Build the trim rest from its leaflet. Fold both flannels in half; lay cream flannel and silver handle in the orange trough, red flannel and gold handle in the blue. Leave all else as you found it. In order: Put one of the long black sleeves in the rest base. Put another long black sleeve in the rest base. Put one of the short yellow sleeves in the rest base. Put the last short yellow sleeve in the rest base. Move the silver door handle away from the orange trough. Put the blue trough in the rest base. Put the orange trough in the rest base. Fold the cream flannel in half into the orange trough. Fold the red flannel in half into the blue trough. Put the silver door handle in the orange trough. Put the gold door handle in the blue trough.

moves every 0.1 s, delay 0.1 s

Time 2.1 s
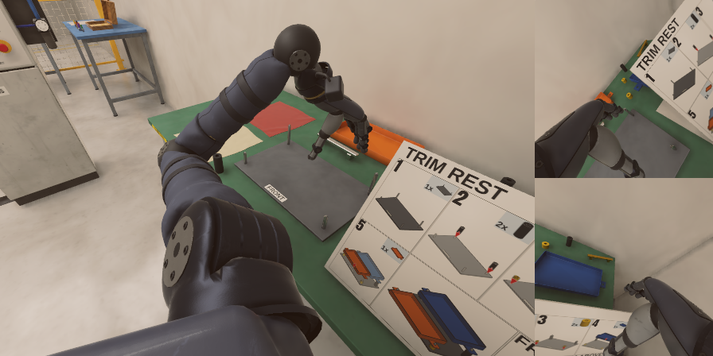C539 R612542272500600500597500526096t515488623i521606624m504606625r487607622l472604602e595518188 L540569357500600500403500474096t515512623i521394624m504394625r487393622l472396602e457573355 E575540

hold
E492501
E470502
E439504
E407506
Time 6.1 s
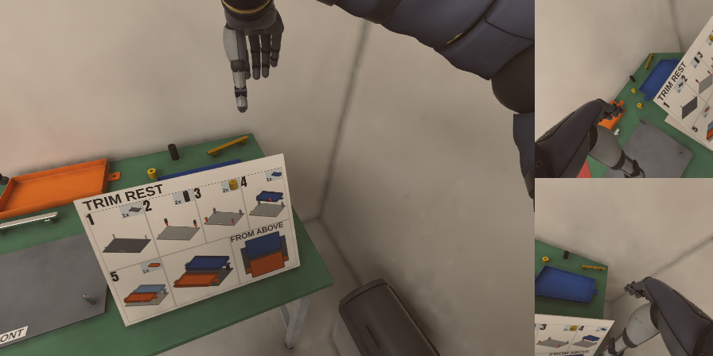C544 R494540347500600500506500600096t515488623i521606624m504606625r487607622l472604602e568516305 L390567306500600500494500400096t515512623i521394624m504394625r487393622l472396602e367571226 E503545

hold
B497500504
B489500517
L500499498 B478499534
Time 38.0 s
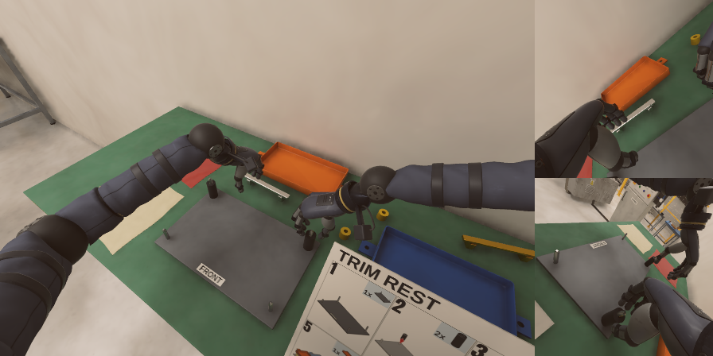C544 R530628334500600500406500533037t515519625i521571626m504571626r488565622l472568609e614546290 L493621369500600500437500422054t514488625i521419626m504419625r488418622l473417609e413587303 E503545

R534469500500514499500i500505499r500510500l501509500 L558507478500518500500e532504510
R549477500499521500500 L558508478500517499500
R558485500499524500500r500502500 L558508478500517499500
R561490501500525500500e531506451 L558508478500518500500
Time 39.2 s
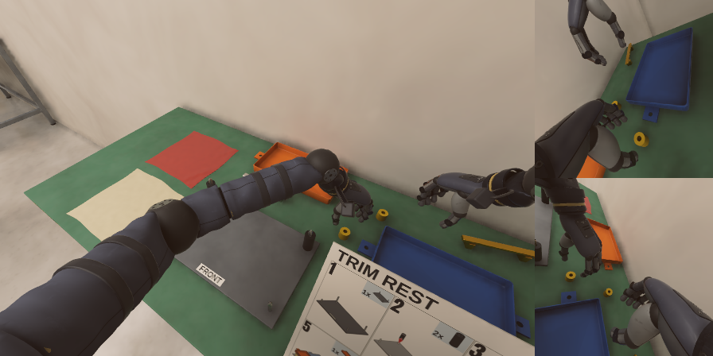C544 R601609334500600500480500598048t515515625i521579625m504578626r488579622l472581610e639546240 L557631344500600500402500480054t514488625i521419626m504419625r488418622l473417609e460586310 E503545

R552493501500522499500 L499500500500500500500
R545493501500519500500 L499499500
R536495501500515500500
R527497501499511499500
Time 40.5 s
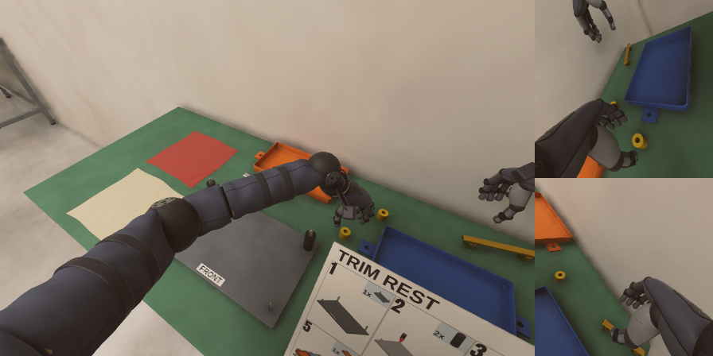C544 R629605335500600500520500598048t515515625i521579625m504578626r488579622l472581610e640549232 L558634344500600500402500480050t515486625i521421626m504421625r488420622l473420609e461585310 E503545

L500524499t500495500i500506500m500505500r500505500l500506500e500500500
L500521499i500506500m500505500r500505500l500506500e500499500
L500515500t500496500i500506500m500505500r500505500l500505500e500497500
L500507500t500496500i500507500m500505500r500505500l500505500e500497500
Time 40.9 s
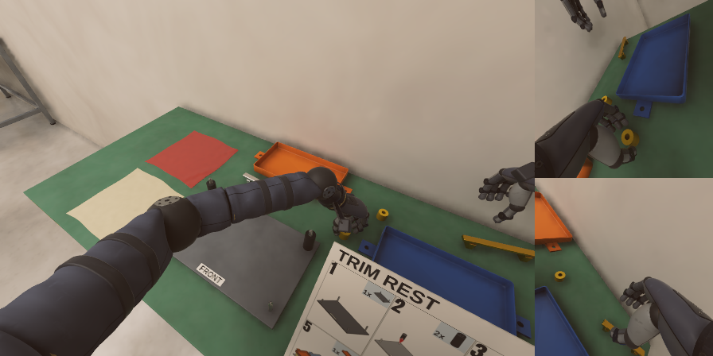C544 R629605335500600500520500598048t515515625i521579625m504578626r488579622l472581610e640549232 L558643344500600500402500480037t515480625i521428626m504427625r488427622l473427609e461585310 E503545

Lt500495500i500507500m500505500r500505500l500505500e500499500
L500500500t500495500i500507500m500505500r500505500l500505500
Lt500495500i500507500m500505500r500505500l500505500
Lt500495500i500507500m500505500r500505500l500505500
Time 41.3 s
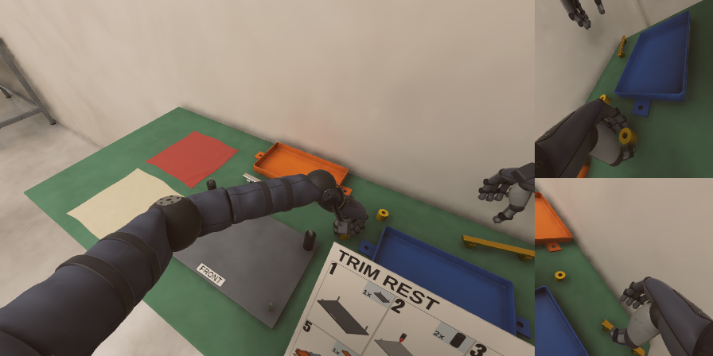C544 R629605335500600500520500598048t515515625i521579625m504578626r488579622l472581610e640549232 L558645344500600500402500480026t515475625i521436626m504433625r488433622l473433609e462584310 E503545

Lt499500500i500502499m500505500r500505500l500504500
Lm500505500r500505500l500505500
Lt500500499m500505500r500505500l500504500
Lt500495499i499503500m500500499r500506500l500505500
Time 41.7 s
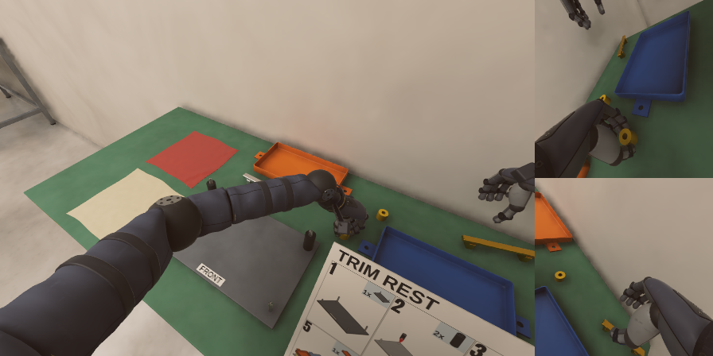C544 R629605335500600500520500598048t515515625i521579625m504578626r488579622l472581610e640549232 L558644344500600500402500480023t515476625i521437626m504439626r488439622l472439609e462584310 E503545

Lt501487498i499506499m500501499l500503500
L499498500t501481495i499509497m500502498
L499490500t502483496m500504499
L500479500i500511497m500506498r500502500l500501500
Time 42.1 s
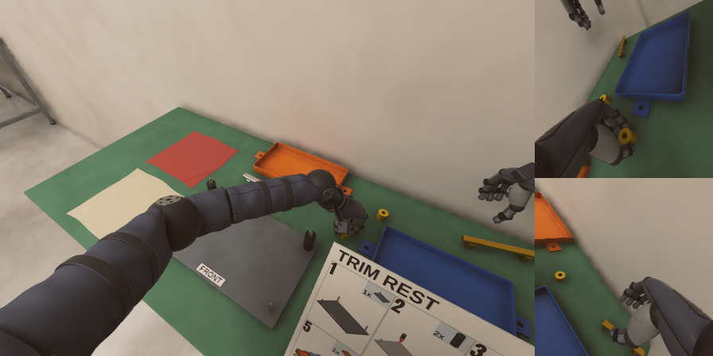C544 R629605335500600500520500598048t515515625i521579625m504578626r488579622l472581610e640549232 L558644344500600500402500480020t515473624i521438626m504438625r488444622l472443609e462584310 E503545

L500469500
L499460500r500501500e491476510
L495452503500499499500e489469513
L488450507500497500500t501484496i499511496
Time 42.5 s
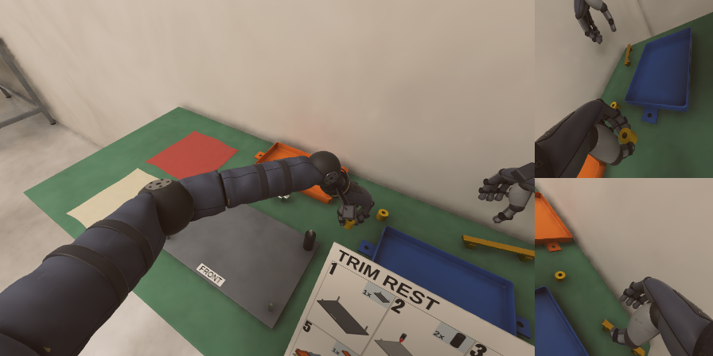C544 R629605335500600500520500598048t515515625i521579625m504578626r488579622l472581610e640549232 L557628344500600500402500480020t515473624i522438626m504439625r488445622l472443609e459577313 E503545

L474460513500495500500t501483495i499512496
L462474515500492500500t501482495
L455488497499492500500t502479494i499513495m501507497
L454497474499493500500
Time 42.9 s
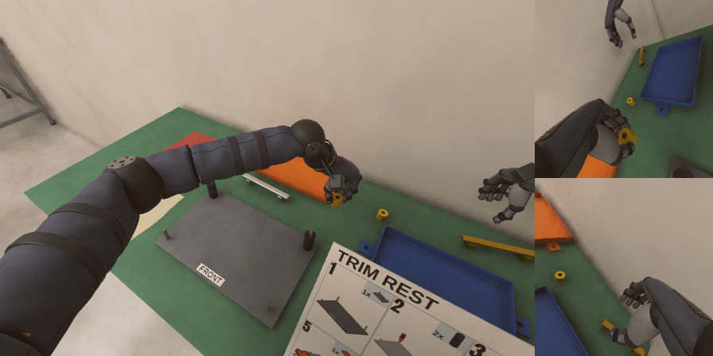C544 R629605335500600500520500598048t515515625i521579625m504578626r488579622l472581610e640549232 L545613349500600501404501471019t514473624i522438626m504439625r488445622l472444609e448568317 E503545

L458500460500494500500e450499494
L463500453500495500500i498513496
L467501450499496501500
L469502450499497501500
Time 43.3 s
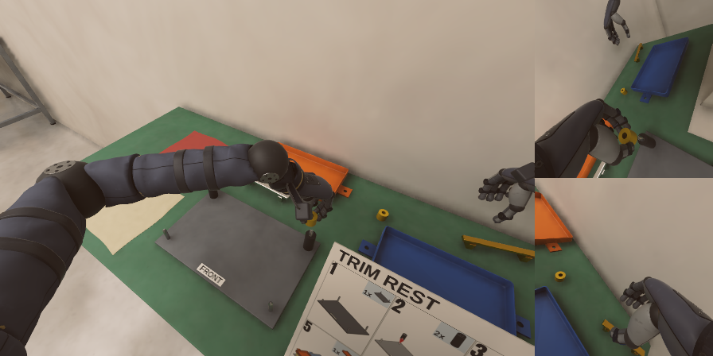C544 R629605335500600500520500598048t515515625i521579625m504578626r488579622l472581610e641549232 L527613331501600501407501462019t514473625i522439626m504439625r488445622l472444609e426568315 E503545

L469501450499498501500
L469502449499497501500
L471507450500497500500
L473514454500498500500
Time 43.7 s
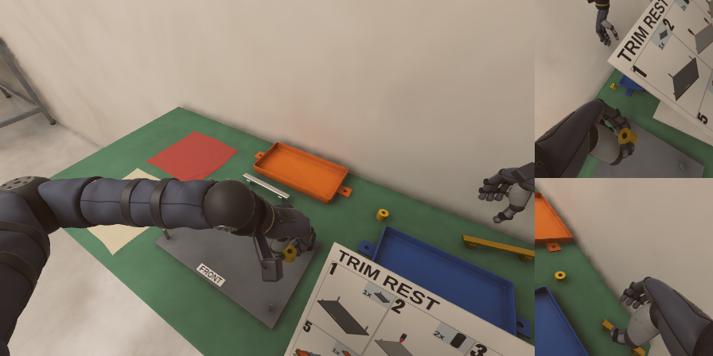C544 R629605335500600500520500598048t515515625i521579625m504578626r488579622l472581610e640549232 L513613309501600501409501458019t514473625i521438626m504439625r488445622l472444609e411571309 E503545

L479523465499498501500
L486529476e488517486
L493529488e493514489
L498524496
